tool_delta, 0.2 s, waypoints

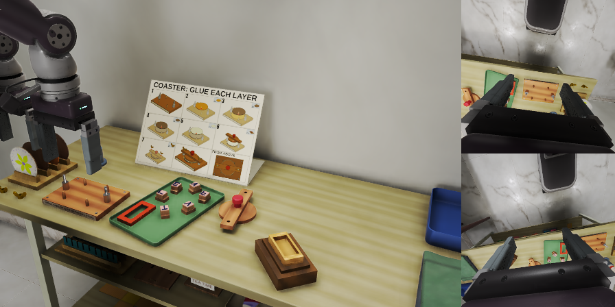R -283 357 693, 0 100 0, -89 0 46, 94. L -480 419 911, 0 100 0, -89 0 46, 94. Base. Camera 715, 0 44 90, 100 -1 0

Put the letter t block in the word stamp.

hold
